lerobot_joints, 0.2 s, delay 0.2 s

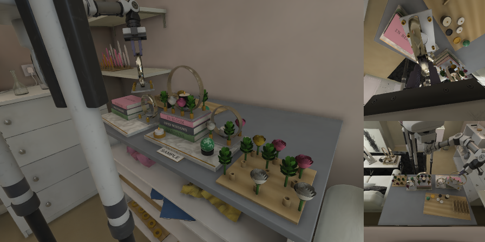R joints -47 119 97 71 45 106 -51, 756 64 324, -30 -15 -94, 44 -90 0, 21. Torso joints 665. Base. Camera -133 -405 351, 88 26 -39, 25 -96 -7
{"j1.pos": -47.0, "j2.pos": 119.1, "j3.pos": 97.0, "j4.pos": 70.8, "j5.pos": 45.0, "j6.pos": 106.0, "j7.pos": -51.3, "grip.pos": 19, "t1.pos": 664.5, "forward.pos": 0.0, "left.pos": 0.0, "turn_left.pos": 0.0}

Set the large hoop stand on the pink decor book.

{"j1.pos": -62.2, "j2.pos": 114.6, "j3.pos": 88.9, "j4.pos": 81.1, "j5.pos": 46.8, "j6.pos": 101.1, "j7.pos": -73.1, "grip.pos": 9, "t1.pos": 664.6, "forward.pos": 0.1, "left.pos": 0.1, "turn_left.pos": 0.0}
